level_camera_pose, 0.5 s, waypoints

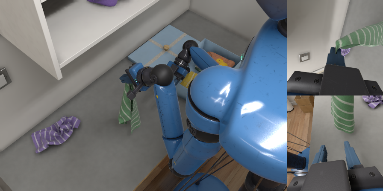R 118 1141 932, -53 58 -62, -77 0 64, 45. L -60 897 778, -58 64 50, 49 77 -41, 2. Base. Camera 1333, 1 79 61, 100 -1 0
R530785483447558438423500564045 L485724445442564550549577459002 B500500500

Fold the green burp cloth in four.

L485724445442564550549577459000
